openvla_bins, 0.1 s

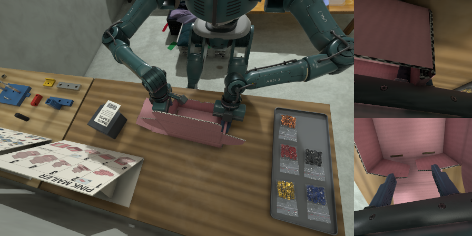R -36 -27 703, 16 42 89, -15 90 -40, 65. L 197 44 702, 2 76 65, 94 20 -27, 9. Base. Camera 702, -16 -41 -90

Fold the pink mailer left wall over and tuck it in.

128 128 128 128 128 128 150 128 128 128 128 128 128 55 128 128 128
